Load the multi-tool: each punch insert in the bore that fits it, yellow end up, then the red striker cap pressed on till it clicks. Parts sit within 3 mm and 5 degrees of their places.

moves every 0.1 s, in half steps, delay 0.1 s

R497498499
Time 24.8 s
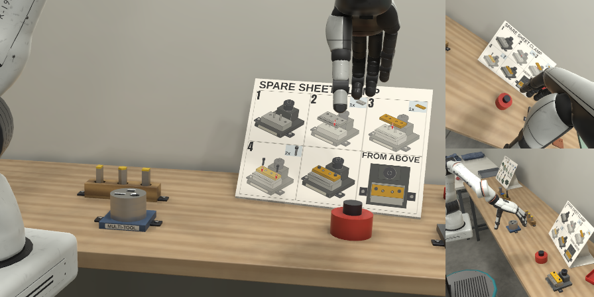C513 R550539538500600500525500597136t521485675i530648677m506649678r482650673l460647646e445466489

Ri499500500m500498500
Ri497500500m500473498r500485502l500497502
Ri494500500m501437479r501441491l502469509
Ri493500499m502424446r502417458l509424494
Rm503446440r503431425l510415454
Rm502478458r502470436l506447436
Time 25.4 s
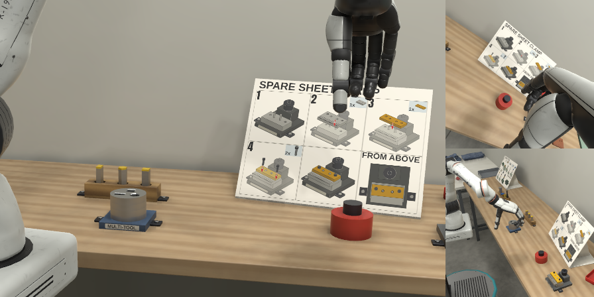C513 R550539538500600500525500597109t521484675i524647677m507583653r483587660l464607655e445467489

Rm501495484l501486452
Rm500499491r501500492l500500482
Ri500501500m500500494r501500497l501502492
R485504511t500506501i500496500
R467510525t500511501i500490500
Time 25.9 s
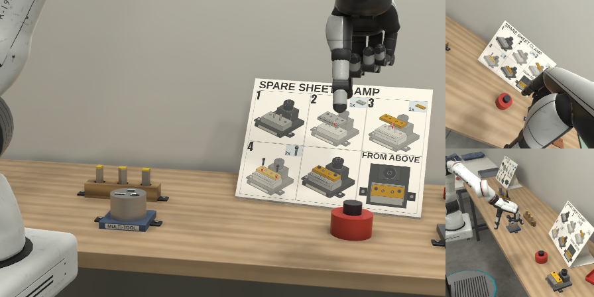C513 R550539538500600500525500597097t521484675i522643678m509562607r486557595l469554588e445466489

R446516541t500513501i500488500m500500499
R430522555500498500500t500513500i500489500
R422528561t500512500i500488500
R419528564500498500500t500512500i500488500
R417528565t500513500i500489500
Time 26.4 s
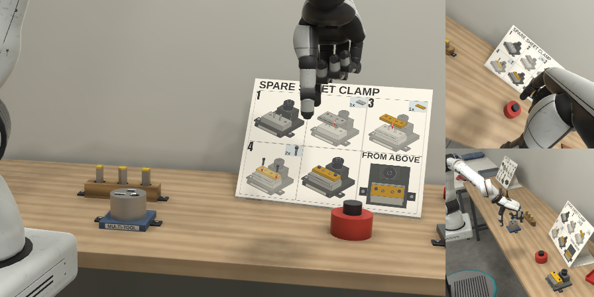C513 R536544550500600500524500597069t522503677i522626678m509562605r486557594l470556585e435463491

R417528565502498499500t500512500i500489500
R420528561502496499500t500511500i500488500
R419528564t500510500i500488500
R419530564500498500500t500510500i500488500
R417530565t500510500i500495500
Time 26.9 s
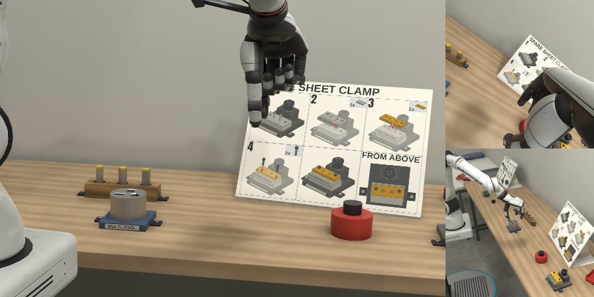C513 R514553567501600500522500598041t522521677i522607678m509562605r486557594l470556585e423460491

R421528563503496501500t500510500i499494500
R421528563503496501500t500502500i500494499r500500499l500500499
R421528563t501514497i502480496m500500497r500501496l500500497
R419528564503498501500t500503500i500499500m500501500r499500500l500500499
R419530564502496499500t500509499i500494499m500500499r500500499l500500499
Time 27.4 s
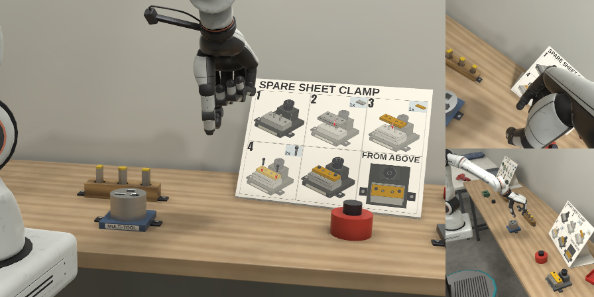C513 R492561585500600499520501598022t522534676i523593677m509561604r486557593l470556584e417459491

R421530563t499496502i498509502m500500502r500500502l501500501
R421528563503498501500
R421528563503496501500t500496501
R421530563
R421530563
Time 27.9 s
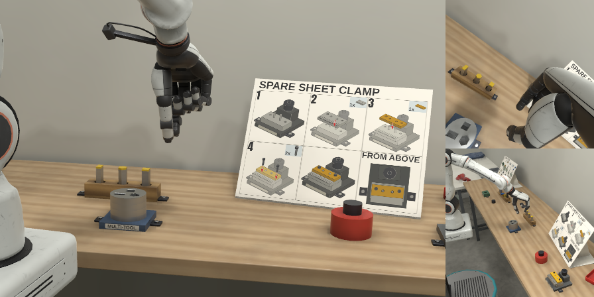C513 R470569603501600499517501598022t521536677i522596678m509562605r486557593l470556584e416460494

R421530563503498501500
R422528565
R422528565503498501500
R421530563
R424532562503498501500
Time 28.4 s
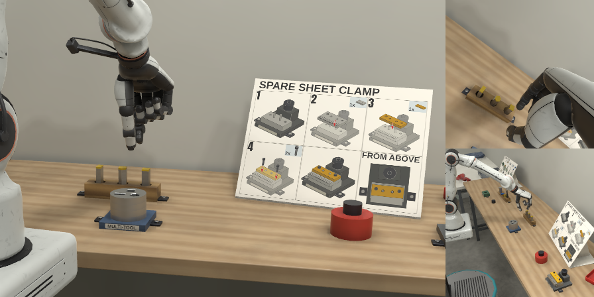C513 R449578621500600499516500599022t522536677i522597678m509562605r486557593l470556584e417462505

R427534558
R439532549
R452530539503498501500
R470526526
R486522513
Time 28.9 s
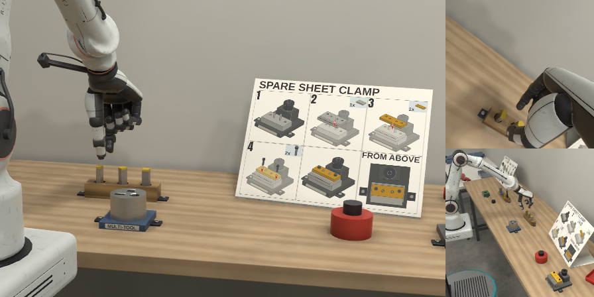C513 R431587635500600500514500599022t522536677i522597678m509562605r486557593l470556584e416466518

R495512504
hold
R501498497500500500500
hold
hold
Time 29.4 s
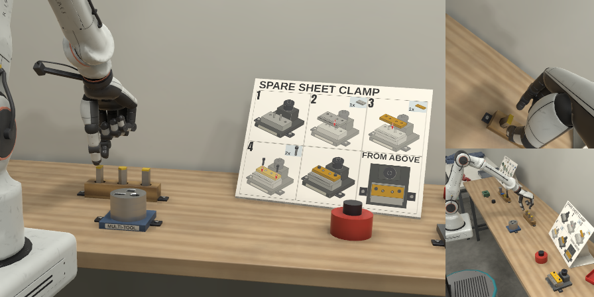C513 R429591637500600500514500599022t522536677i522597678m509562605r486557593l470556584e416467521

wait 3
R503496497
hold
hold
R499502498t500503500i500498500
R495516498t500507500i500494500
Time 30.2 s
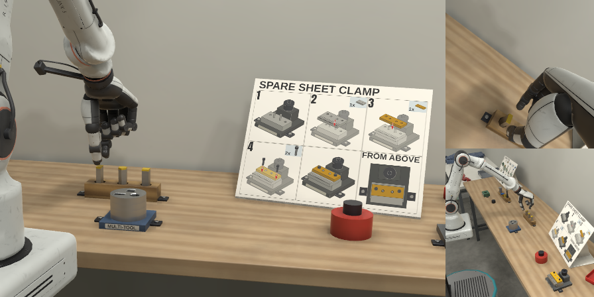C513 R429590637500600500514500599022t522536677i522597678m509562605r486557593l470556584e416467520

R492532497t500507500
R494538496t500506500i500494500
R498534496t499505500i500494500
R501518497t499505500i500494500
Rt500505500i501493500
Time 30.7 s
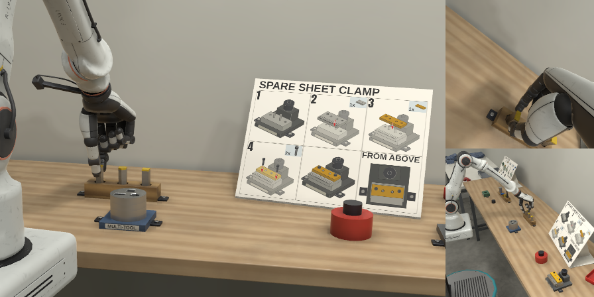C513 R428599637500600500514500599008t521545677i522588679m509562605r486557593l470556584e416469525

Rt500506500i500496500
Rt501504498i501495498
Rt501507497i501491496m500500497r500500497l500500498
Rt501511496i502487495m500499495r500500496l500500496
Ri502488497m500500495r500500496l501500496
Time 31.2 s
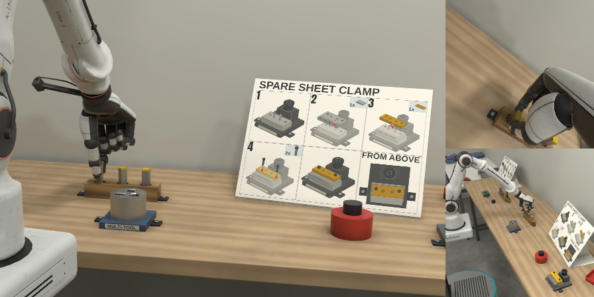C513 R428599637500600500514500599005t521547677i522585678m509562604r486557592l470556583e416469525

Rt501512497i502489497m500500495r500500496l501501496
Rm500500495r500500496l501501496
Rm500500496r500501496
Rm500500496r499501496l500501497
Rm500500496r499501496l500501497
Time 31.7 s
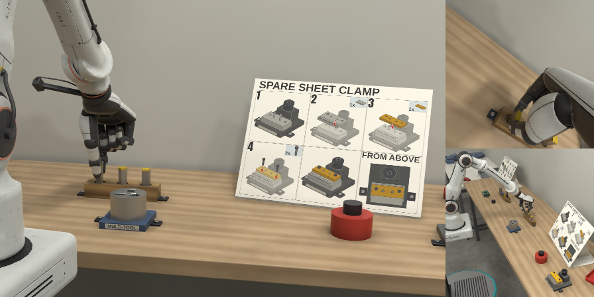C513 R428599637500600500514500599004t521547677i523584678m509562596r486558585l470557577e416469525

R501494497
R501472497m500500496r500501497l500501497
R501446497500498500500
R501436493500490500500m500501497r500502498l500501498
R504442489500482500500
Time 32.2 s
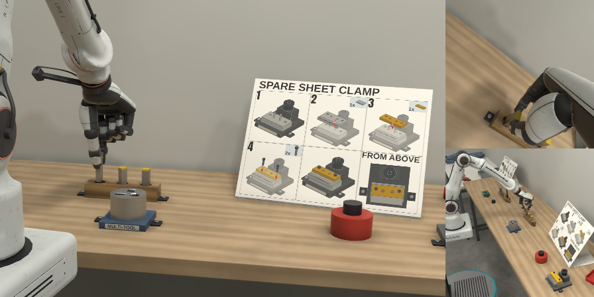C513 R428592637500600500512500599005t521547677i523584678m509562591r486559581l469559573e416467522

R506444489500478500500
R506450484499476503500m500501499r499502499
R510462474499472503500
R513476466500468500500
R514482463500466500500
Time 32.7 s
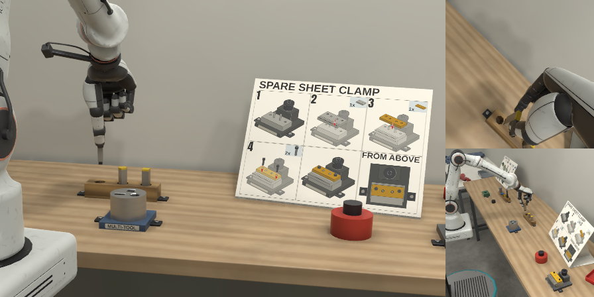C513 R430580632501600500489500599005t521547677i523584678m509564589r485561579l469559572e416464513

R516486458499462503500
R519490450499454503500
R523496444499448503500
R525498439498442501500
R527500433496434502500
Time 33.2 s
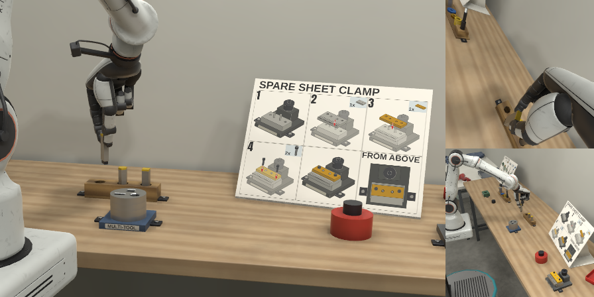C513 R434577621501600502454499589005t521547677i523584678m509564589r485561579l469559572e420463510

R528500429496432502500
R529502428496432502500
R532500425496434502500
R533502420494436501500
R529510426494444501500
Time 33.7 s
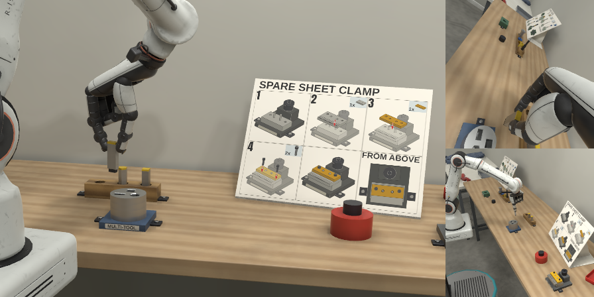C513 R442577603501600503411500545005t521547677i523584678m509564589r485561579l469559572e426465512

R524518439494458501500
R515522460494476501500
R506522480494490501500
R502514490
R500504496
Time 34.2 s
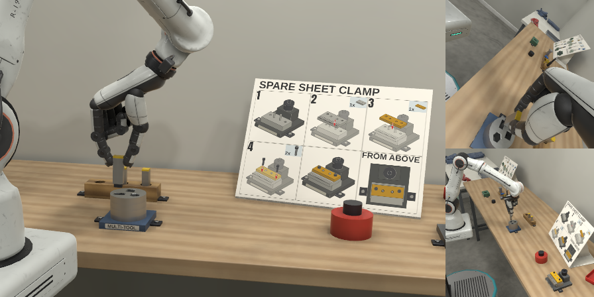C513 R447582590500600502401500514005t521547677i523584678m509564589r485561579l469559572e430467515

hold
hold
Rt502512497
hold
hold
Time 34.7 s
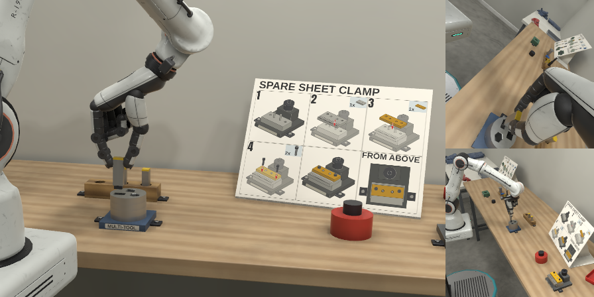C513 R447582589500600500401500514005t521547677i523584678m509564589r485561579l469559572e430467515

R499500498
hold
hold
hold
R500500500501502497500
R499506503500504496500
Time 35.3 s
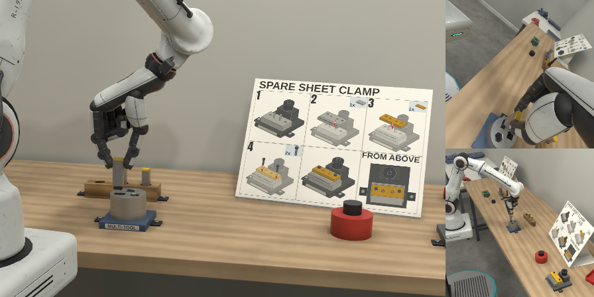C513 R447582590500600500401500514005t522547677i523584678m509564589r485561579l469559572e430467515

R498514501
R499522498
R501526497
R501530497
R499528498
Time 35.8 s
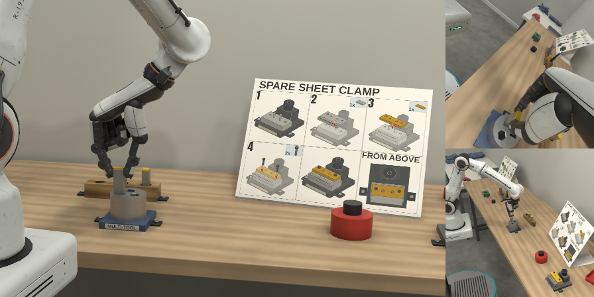C513 R447587590502600500401502515005t522547677i523584678m509564589r485561579l469559572e431468517

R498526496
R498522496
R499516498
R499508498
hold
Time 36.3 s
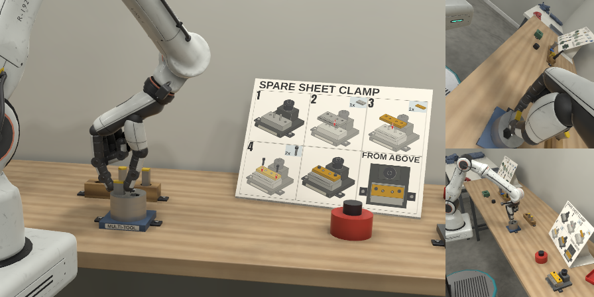C513 R447595590502600500401502515005t522547677i523584678m509564589r485561579l469559572e433470520

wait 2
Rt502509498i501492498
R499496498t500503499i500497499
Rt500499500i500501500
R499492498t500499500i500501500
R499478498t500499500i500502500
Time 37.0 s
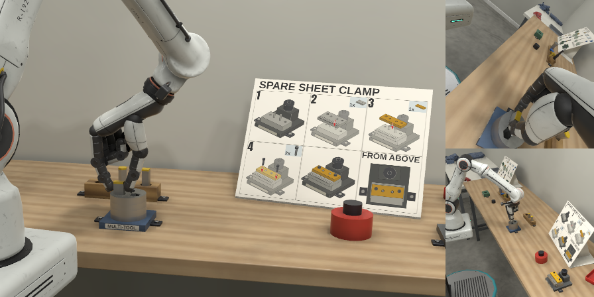C513 R447595590502600500401502515008t522545677i523586678m509564589r485561579l469559572e433470520

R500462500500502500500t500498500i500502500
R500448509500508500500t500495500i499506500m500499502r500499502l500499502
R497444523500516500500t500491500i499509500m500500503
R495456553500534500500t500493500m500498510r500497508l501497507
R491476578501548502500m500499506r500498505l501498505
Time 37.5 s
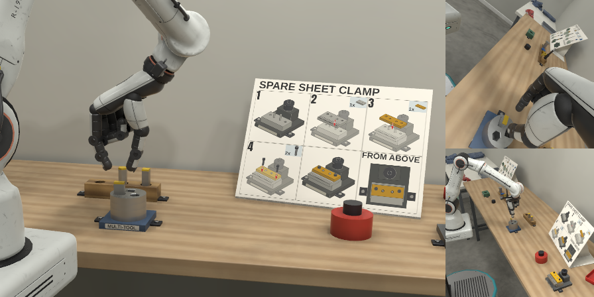C513 R446583594502600500403502525019t522538677i522594678m509563591r486560581l468558574e430467516

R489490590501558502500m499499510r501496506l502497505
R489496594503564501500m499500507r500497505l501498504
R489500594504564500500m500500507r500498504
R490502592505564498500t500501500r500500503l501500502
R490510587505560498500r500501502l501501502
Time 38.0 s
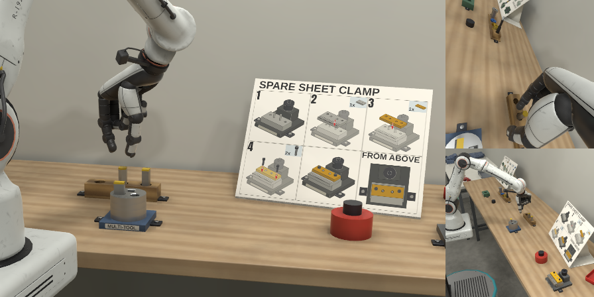C513 R444581619500600498431502572021t521536677i522596678m509561604r486555591l470554582e428468519

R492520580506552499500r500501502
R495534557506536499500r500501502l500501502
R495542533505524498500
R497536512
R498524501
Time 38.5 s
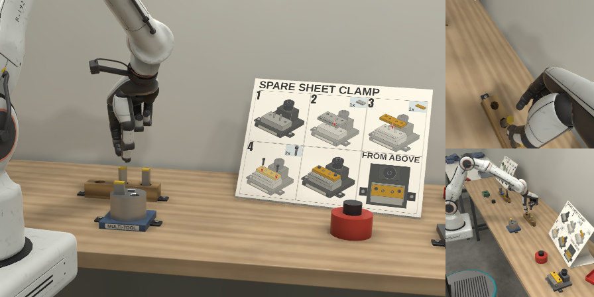C513 R442589635500600499462501592020t522537677i522596678m509562605r486557594l470555584e426471525

R501512497
R501504497
hold
hold
R501514497t500504500i500496500
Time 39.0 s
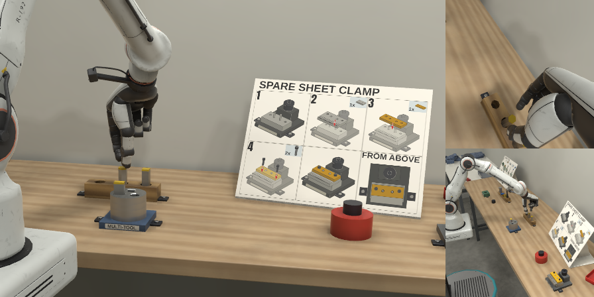C513 R442592635501600500462500592020t522537677i522596678m509562605r486557594l470555584e427472526

R501528497500502500500t500506500i500494500
R499534498t500506500i500494500
R499526498t500505500i500493500
R500516496t499505500i500493500
Rt499505500i500493500
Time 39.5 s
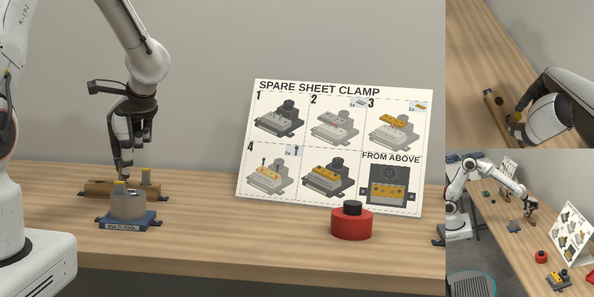C513 R442599635501600500462500593009t522545677i522588679m509562605r486557594l470555584e428473529

Rt500505500i501493500
Rt500506500
Rt501504498i501495498
Rt501508497i501491496m500500497r500501497l500501498
Rt501512496i502487495m500499495r500500496l501501496
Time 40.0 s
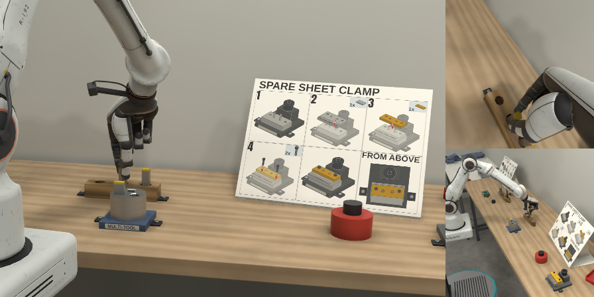C513 R442599635501600500462500593003t521548677i523583679m509562605r486557594l470555584e428474529

Rr500500496
Rm500500495r500500496l501501496
Rm500500495r500500496l501501497
Rr500500496l501501497
Rm500500496r500501496l500501497
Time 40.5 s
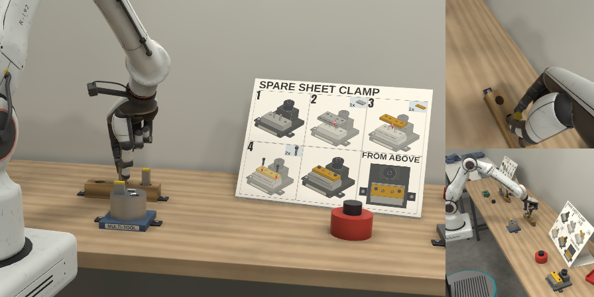C513 R442599635501600500462500593002t521548677i523582678m509562598r486557587l470557579e428474529

Rm500500496r499501496l500501497
hold
Rt502512497m500501496r499501497l500501497
R500496500
hold
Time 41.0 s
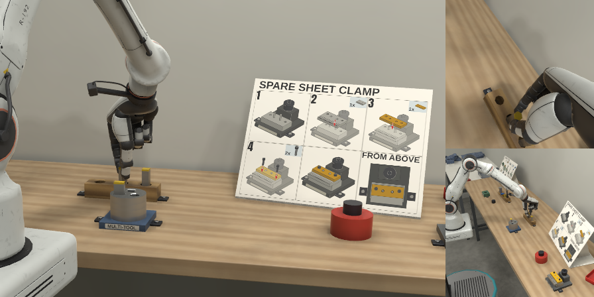C513 R442599635501600500462500593002t521549677i523583678m510562591r486558582l469559574e428474529

Rm500502498r500502498l500500499
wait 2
R499472498
R500444496
R501414493
R504406483
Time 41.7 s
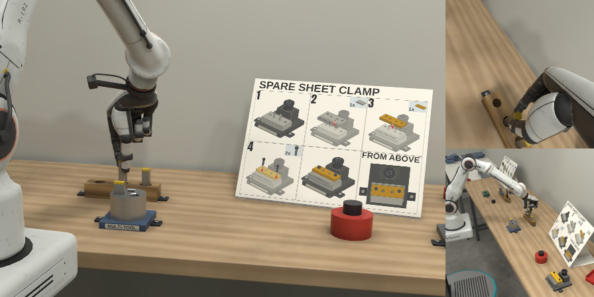C513 R442593636501600501462500593004t521549677i523583678m510565589r486560579l469559572e427472527

R513414459
R520434432
R524464411
R529486398
R531500392
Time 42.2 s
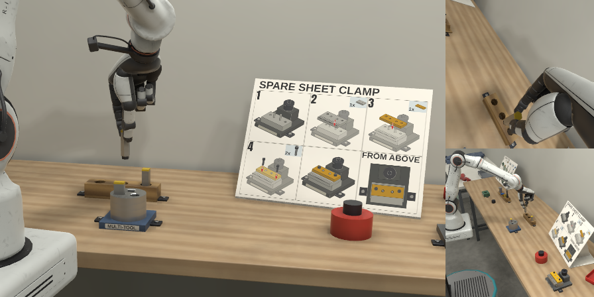C513 R445575625501600502462499593003t521549677i523583678m510565589r486560579l469559572e422464510

R529500393
R527502397
R524506406
R519520428
R512532453
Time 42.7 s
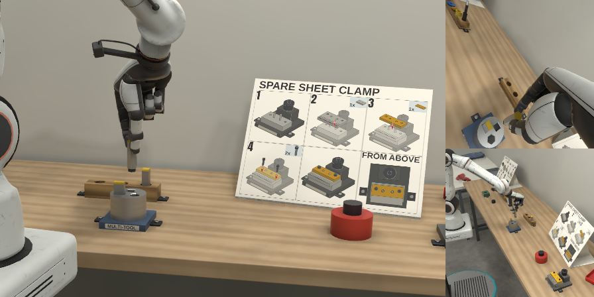C513 R453575595501600502463498593003t521549677i523583678m510565589r486560579l469559572e416460494

R507532477
R503524492
R499512498
hold
hold
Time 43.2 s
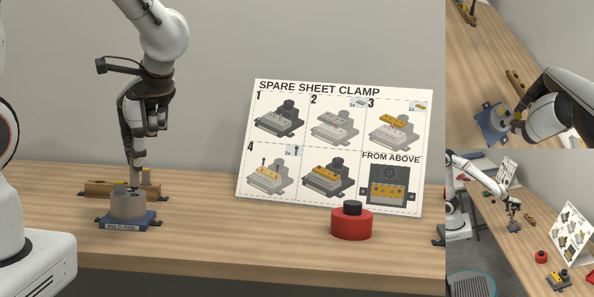C513 R455582589501600500462500593003t521549677i523583678m510565589r486560579l469559572e418460494

hold
R500502500497502499500
R501506502495504498500
R501514502495504498500
R500522500
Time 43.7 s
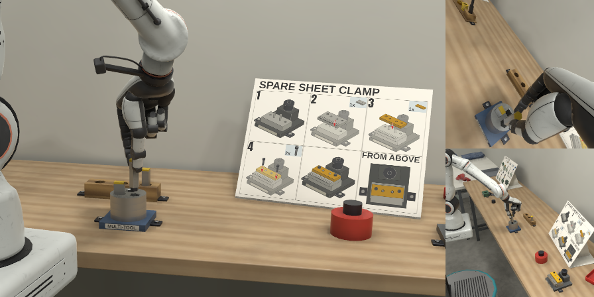C513 R455582589501600499463502593003t521549677i523583678m510565589r486560579l469559572e418460495

R499528498
R501530497
R499530498
R499528498
R499522498
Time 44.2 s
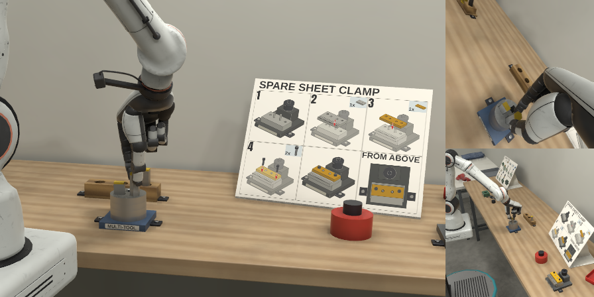C513 R455590589502600497465504593004t521549677i523583678m510565589r486560579l469559572e421461499

R501516497
hold
R499500498
hold
hold
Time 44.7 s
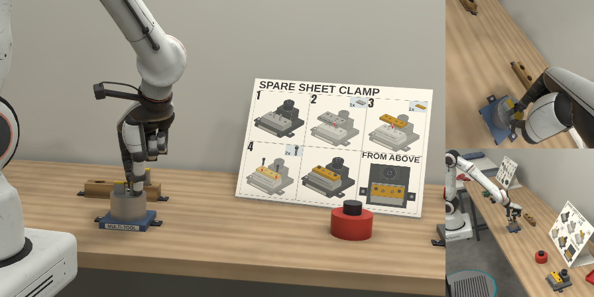C513 R455594589502600497465503593003t521549677i523583678m510565589r486560579l469559572e423461501

Rt501509498i501492498r500501500
Rt500503499i500497499
R500496500t500499500i500501500r500499500
R500492500t500498500r500499500
R500478500t500498500i500502500
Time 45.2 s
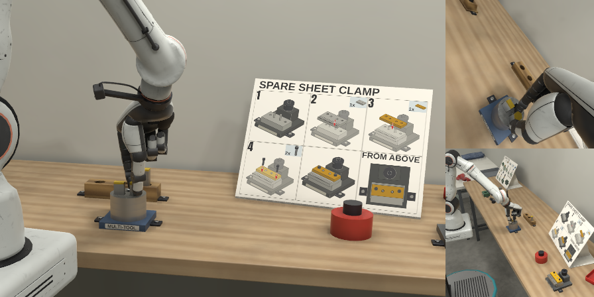C513 R455594589502600497465503593005t521548677i522584678m510565589r486560580l469559572e422461501

R500462500500498500500t500498500
R501448508500492500500t500495500i499506500m500499502r500500502l500499502
R500446524501482502500t500492500i499510500m499501505r500499502
R500458555501464502500m499499507r500498508l501498507
R501478581499448503500m499498511r500499506l501499505
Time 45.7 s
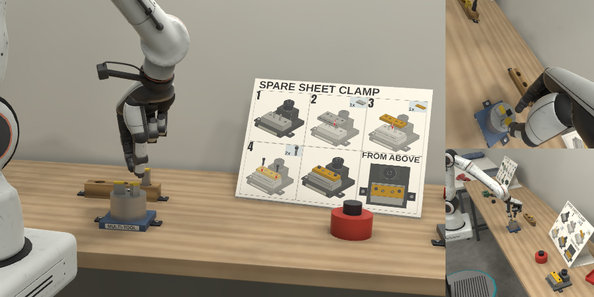C513 R455585590502600498460503592012t521543677i522588678m510564590r486559581l468558573e420461498

R502492593499438503500r500499504l502497505
R503500591501436502500m500501505r500500503l501498504
R501502587502436504500m500500503l501499505
R500504583502438504500m500500503r500500503
R500510579502444504500r500500503
